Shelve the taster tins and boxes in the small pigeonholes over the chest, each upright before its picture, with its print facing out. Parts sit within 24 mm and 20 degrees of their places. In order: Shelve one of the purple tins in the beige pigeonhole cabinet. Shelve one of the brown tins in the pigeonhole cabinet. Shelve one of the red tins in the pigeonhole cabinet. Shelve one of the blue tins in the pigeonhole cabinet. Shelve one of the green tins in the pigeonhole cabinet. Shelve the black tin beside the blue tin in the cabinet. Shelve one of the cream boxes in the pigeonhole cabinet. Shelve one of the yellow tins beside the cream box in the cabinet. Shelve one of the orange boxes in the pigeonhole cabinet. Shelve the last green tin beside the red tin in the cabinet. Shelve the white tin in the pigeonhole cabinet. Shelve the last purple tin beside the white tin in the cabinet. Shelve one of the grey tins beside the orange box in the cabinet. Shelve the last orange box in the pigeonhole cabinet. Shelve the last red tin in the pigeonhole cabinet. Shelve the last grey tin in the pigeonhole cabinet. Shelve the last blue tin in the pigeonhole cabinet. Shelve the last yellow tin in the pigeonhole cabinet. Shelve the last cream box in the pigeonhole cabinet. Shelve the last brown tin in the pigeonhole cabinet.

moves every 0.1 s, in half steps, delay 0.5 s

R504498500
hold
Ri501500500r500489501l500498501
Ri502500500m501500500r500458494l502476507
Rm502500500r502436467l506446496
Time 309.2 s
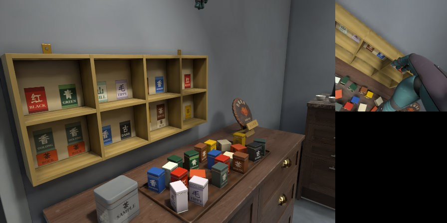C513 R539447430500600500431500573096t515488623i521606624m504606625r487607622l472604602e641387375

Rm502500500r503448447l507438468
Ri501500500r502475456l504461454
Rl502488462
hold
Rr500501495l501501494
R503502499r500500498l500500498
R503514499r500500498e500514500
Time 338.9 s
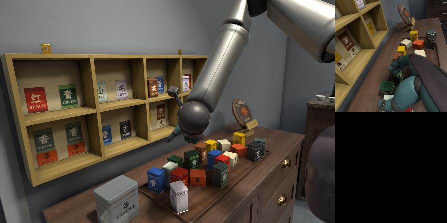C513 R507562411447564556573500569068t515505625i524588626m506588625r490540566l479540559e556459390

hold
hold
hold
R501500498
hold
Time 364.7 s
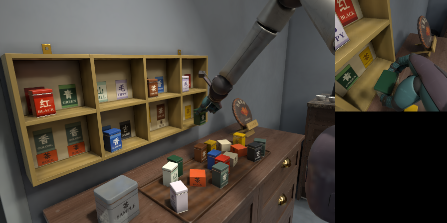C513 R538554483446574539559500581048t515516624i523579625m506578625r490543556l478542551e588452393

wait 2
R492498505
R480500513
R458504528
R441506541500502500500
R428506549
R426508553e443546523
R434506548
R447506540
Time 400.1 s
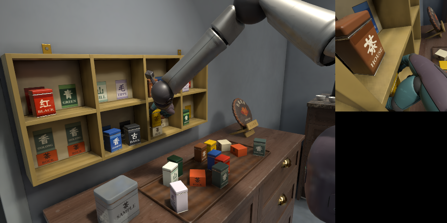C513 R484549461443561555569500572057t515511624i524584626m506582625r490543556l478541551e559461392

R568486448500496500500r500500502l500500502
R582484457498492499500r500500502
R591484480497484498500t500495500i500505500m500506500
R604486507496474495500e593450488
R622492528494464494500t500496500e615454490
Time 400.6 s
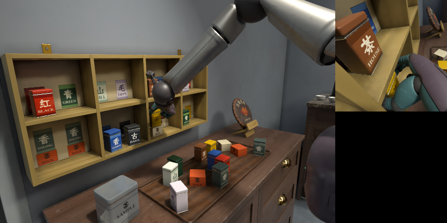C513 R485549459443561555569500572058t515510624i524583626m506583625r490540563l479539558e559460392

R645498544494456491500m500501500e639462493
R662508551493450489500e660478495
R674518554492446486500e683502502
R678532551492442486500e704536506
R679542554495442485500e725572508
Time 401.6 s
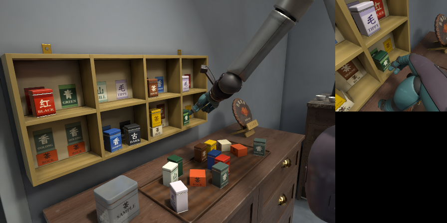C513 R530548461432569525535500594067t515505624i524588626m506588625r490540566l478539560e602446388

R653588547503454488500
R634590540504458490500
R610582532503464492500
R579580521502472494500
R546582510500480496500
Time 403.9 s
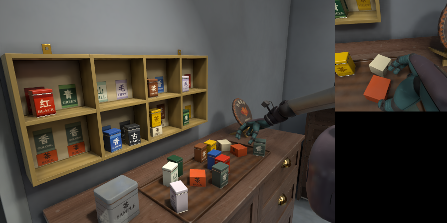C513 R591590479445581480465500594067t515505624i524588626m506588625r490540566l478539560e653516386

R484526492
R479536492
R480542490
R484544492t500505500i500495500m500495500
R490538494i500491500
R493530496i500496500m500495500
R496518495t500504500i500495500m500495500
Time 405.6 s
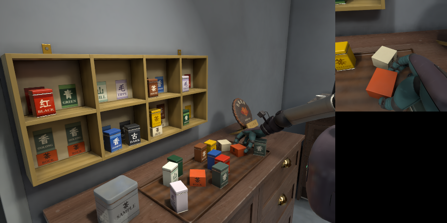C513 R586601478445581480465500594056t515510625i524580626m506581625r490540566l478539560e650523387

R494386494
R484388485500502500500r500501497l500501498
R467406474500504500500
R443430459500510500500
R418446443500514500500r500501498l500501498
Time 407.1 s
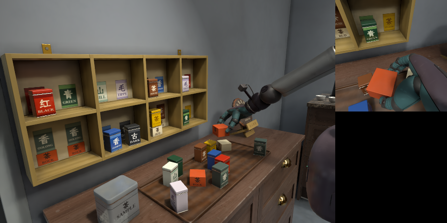C513 R557568460442581489482500598053t515512624i524579626m507580625r490543556l478542551e644476388

R346476395501528498500e302454450
R344480394501528498500
R344484394500528500500
R344488392500528500500
R344494392500528500500e358520451
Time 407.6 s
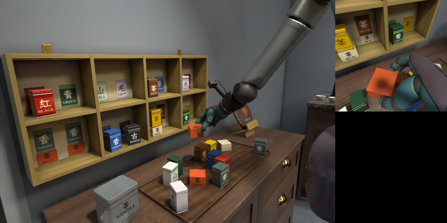C513 R527562440441581500501501600053t515512624i524579626m507580625r490543556l478542551e603448389

R344498392500528500500e366536458
R344502392498528499500e372550464
R345506393498528499500e373562462
R347508391498528499500e375574459
R347512391500528500500
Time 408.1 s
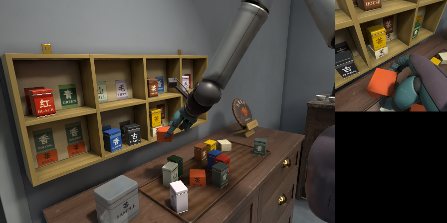C513 R496558421442581512520500598053t515512624i524579626m507580625r490543556l478542551e567442379

R349514395499528502500
R353516400499528502500
R366516408499524502500
R385516420500520500500
R411512439500516500500t502512499m499494499
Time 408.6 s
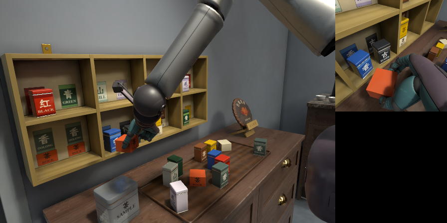C513 R465558401446581523538500593053t515512624i524579626m507580625r490543556l478542551e541451371

R439508459500512500500
R464504475
hold
R494500494501500503500
R500498500501500503500
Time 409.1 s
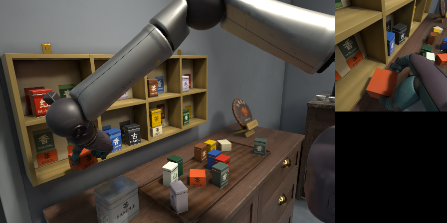C513 R436561382451581532554500584053t515512624i524579626m507580625r490543556l478542551e519470359

hold
hold
Rt500512499
hold
R504496500
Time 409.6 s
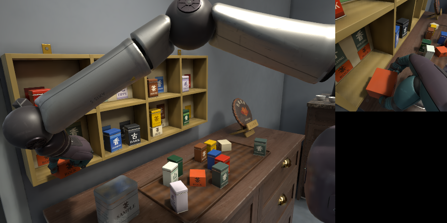C513 R428563376453581534558500581053t516512624i524579626m506580625r490543556l478542551e513479352

R506498502
hold
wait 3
R497498505500502500500
R488498511t499512499
R471502524500504500500
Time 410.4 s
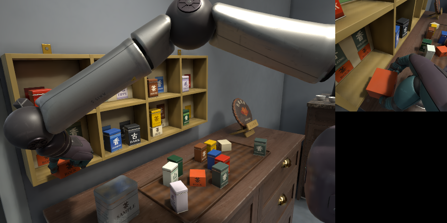C513 R428563376452581534558500581053t516512624i524579626m506580625r490543556l478542551e513479352

R455504533500506500500
R444506540500506500500
R443506542500506500500
R451506540
R462506533
R476506523
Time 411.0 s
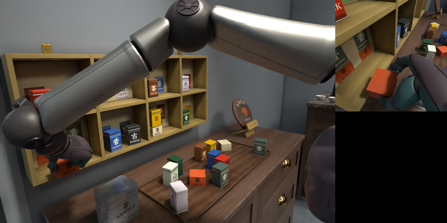C513 R427563377452581535559500581053t515512624i524579626m506580625r490543556l478542551e512481352

R488506511t501509499i500496499m500496499
R497506505t500503500i500499500m500499500
R502506501t500499500i500501500m500501500
Rt500497500i500503500m500503500
R504502500t500495500i500505500m500505500
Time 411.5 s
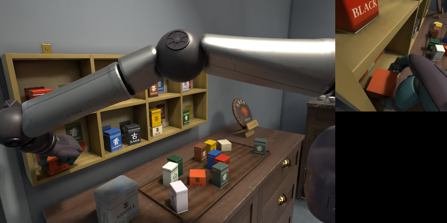C513 R416565385454581536562500578053t514512624i524579626m506580625r490543556l478542551e507496347

Rt500495500i500507500m500505500r500498504l501499504
Rt501498500i500504500l500499503
Rr500498507l501498506
Rl500499503
R508498495t500501500l500500503
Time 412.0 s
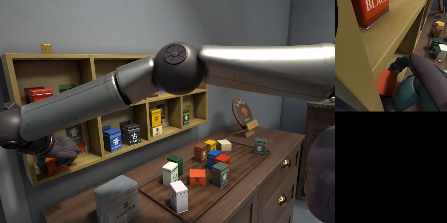C513 R413566387454581536562500578057t514510624i524581626m506582625r490543556l478542551e506500346

R514496490r500500502l500500502
R530494479r500500502
R549490464
R566484459500498500500r500500502l501500501
R576480463502494501500
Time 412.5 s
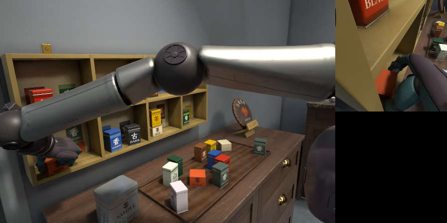C513 R413567387454581536562500578065t515506624i524587626m506586625r490541562l479539556e506500346

R581474485502486501500
R581472514501478503500
R588468544501468503500
R602466567501456506500
R620466583503446507500
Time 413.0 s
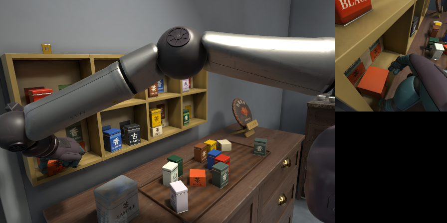C513 R419566382454581536562500579065t515507624i524586626m506587625r490541565l478539559e508491349

R634470595503438507500
R645478599503434507500
R649488604501432506500
R649498601498434506500e658448586
R643508595498436506500e671482604
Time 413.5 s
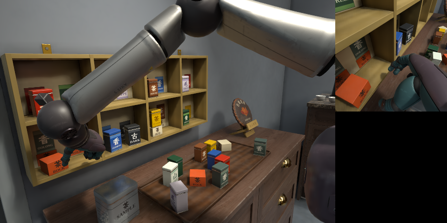C513 R432561384448579531551500586065t515507624i524586626m506587625r490541566l479540559e520470361

R635516590498436506500e689518620
R629522589497438508500e713556628
R626528589497438508500e740598626
R624532593497440508500e764648613
R623538594499440509500
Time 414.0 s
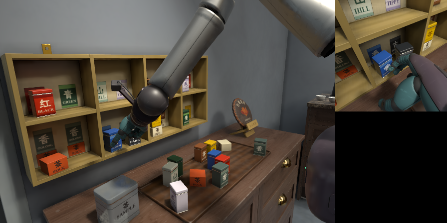C513 R460556405434575505507499600065t515507624i524586626m506587625r490541566l479540559e548449376

R617540596499444509500
R611542594499448509500
R597544583499456509500
R580548565498464506500
R554556539498474506500e541638488
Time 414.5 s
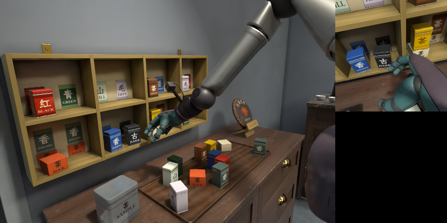C513 R485561421436573475465502594065t515507624i524586626m506587625r490541566l479540559e589460399

R528564515498482503500e511604493
R509564501499488502500e498580496
R499550494
R497532493
R497516493
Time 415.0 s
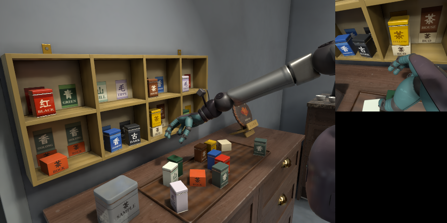C513 R506569437445569453436500576065t515507624i524586626m506587625r490541566l479540559e627501405

R499506494
hold
hold
hold
hold
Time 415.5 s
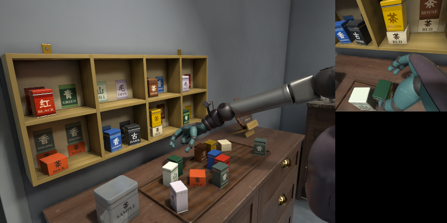C513 R509580439448568448429500570065t515507624i524586626m506587625r490541566l479540559e628517404

R499498497
R498498496
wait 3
R497504493
R492512490
R488526485
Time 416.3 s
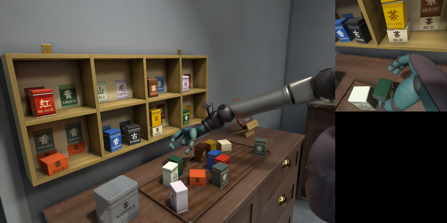C513 R509581438448568448429500570065t515507624i524586626m506587625r490541566l479540559e627517404

R485536483500502500500
R486542484
R488544485t500506500i500494500m500494500
R492538490t500512500i500488500m500488500
R495532492t500507500i500493500m500492500
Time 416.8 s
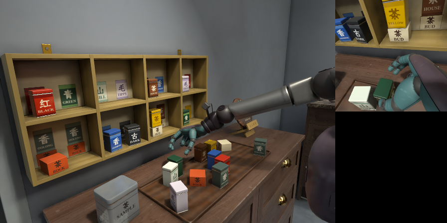C513 R508582437448568448429500570065t515507624i524586626m506587625r490541566l479540559e627517404

Rt500505500i500498500m500498500r500500499
R500510496t500509499i499498499m500498499r500500497l500500498
Rt501516498i499494499m500495498
Rm500494498r500500497l500500497
Rt500516497i499491499m500491498r500500497
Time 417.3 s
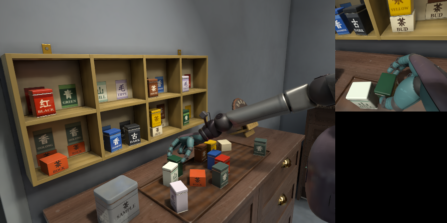C513 R506590435448568448430500571050t515514624i524579626m506579625r490541566l479540559e625522404

Rl501501498
R501494498t500515498r500500497l501501498
R501484498l500501498
R501462498r499500497l500500498
R500434500
R500404500t501516497i500493499m500493499r500501498l500500498
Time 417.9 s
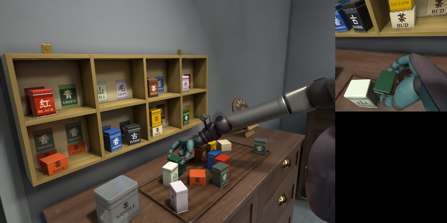C513 R506592435448568448430500571047t515516624i524578625m506579625r491540562l479540556e624524404

R499382497
R497372493500504500500
R493374489500510500500m499492498r499501499l500501499e509392496
R480390480500522500500
R465414466500538500500
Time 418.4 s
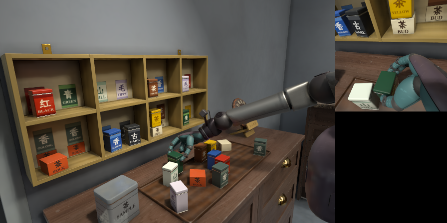C513 R506586435448568449430500571047t515516624i523578625m506578625r490540558l479540553e625520404

R452434453499552502500t501516498r500501499
R441444444499562502500
R436446440499568502500e319276449
R433442438500574500500e283288420
R428438438503578499500e273320391
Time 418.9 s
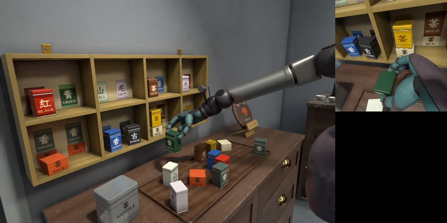C513 R504563434445568453435500576047t515516624i524578625m506578625r490542557l478542551e627500404

R425432436504580498500e281356371
R421430434504578498500e303394363
R416428430503576499500e334428369
R411428424501574498500e360460388
R400424418500576500500
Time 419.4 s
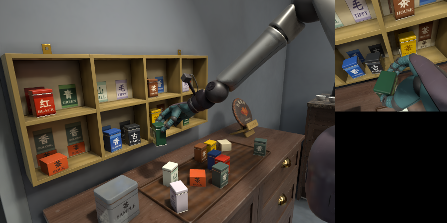C513 R492553425431567475467501594047t515516624i524578625m506578625r490543556l478542551e602460399

R392420408498576499500e375510421
R382416399497576498500e369532431
R373414394497574498500
R375416395497566498500
R382420402497558498500
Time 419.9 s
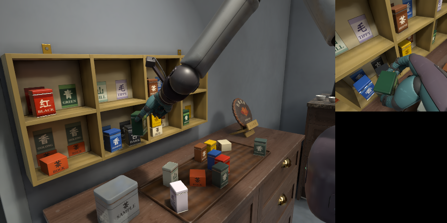C513 R474538413428567518524499597047t515516624i524578625m506578625r490543556l478542551e565439374

R403430417498548499500
R421440434497538501500
R445456453499526502500
R464468470499516502500
R482482484
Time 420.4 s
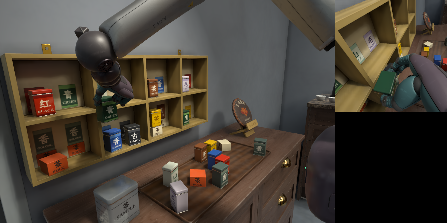C513 R451521396446567550568500574047t515516624i524578625m506578625r490543556l478542551e540444360

hold
hold
hold
hold
hold
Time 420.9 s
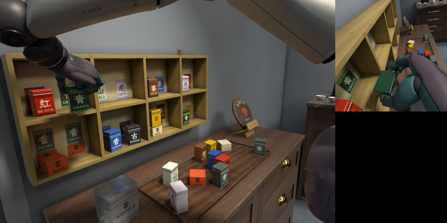C513 R438512385458569559582500558047t515516624i524578625m506578625r490543556l478542551e523457349

hold
R506498502
hold
hold
R506498502
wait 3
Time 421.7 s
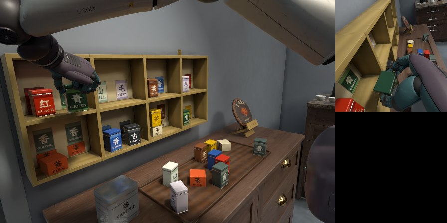C513 R437511384458568560582500557047t515516624i524578625m506578625r490543556l478542551e522459348

R497498508
R492500516500502500500
R479502534
R469506549
R463506559
R460508562
R467506555
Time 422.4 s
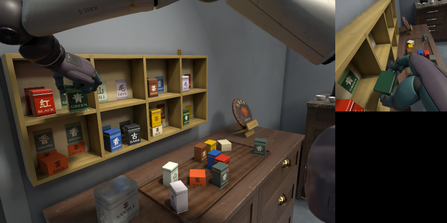C513 R437511385458568560582500557047t515516624i524578625m506578625r490543556l478542551e522458349

R473506547
R485506531
R494508517t501512498i499494499m500494499
R498508506t500504500i500498500m500498500
R502508501t500499500i500501500m500501500
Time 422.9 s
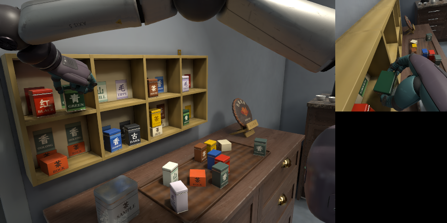C513 R430513395459569560583500556047t515516624i524578625m506578625r490543556l478542551e517466349

Rt500497500i500503500m500503500
Rt500496500i500505500m500505500
hold
Rt500497500i500502500m500501500r500499502l500499502
Rr500499504l501498503
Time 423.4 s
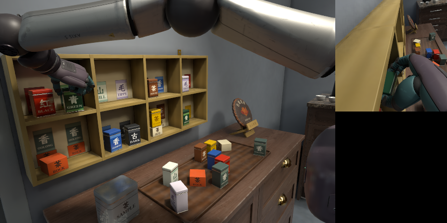C513 R427514400459569560583500556048t515515624i524578625m506579625r490543556l478542551e514473349

Rr500497505l501498505
R508498495m501500500r500499506l500499503
R513496487r500500504
R526494469r500501503l500500502
R541490446r500500502
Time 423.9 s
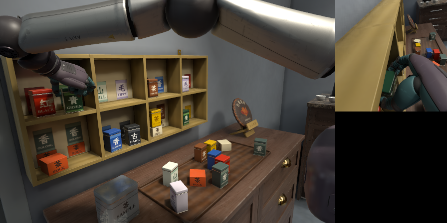C513 R426515400459568560583500556057t515511624i524583625m506583625r490542557l478541552e514474349

R557490437r500500502
R568496441500498500500l501500502
R581510462t500497500i500503500m499504500r500500501
R594528486500494500500
R614548506500492500500l500500501
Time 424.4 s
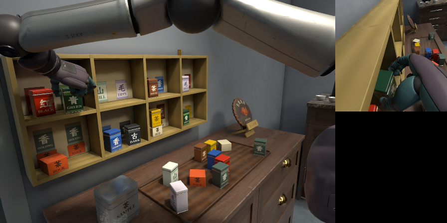C513 R428515397459568560583500556058t515510624i524583625m507583625r490541564l478539557e515472349

R634566521500488500500m500501500
R649582530498486499500
R657594536498484499500
R657602540498482499500
R652610544499478497500
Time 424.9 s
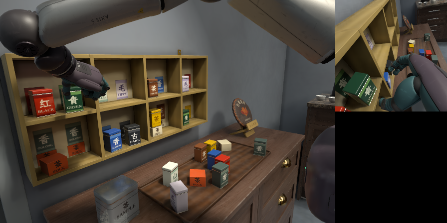C513 R440516389458568560582500557062t515508624i524585625m506585625r490541566l479539559e524457352

R647616548499476497500
R641620554498474499500
R634624557498474499500
R626626559498472499500
R611620556498474499500
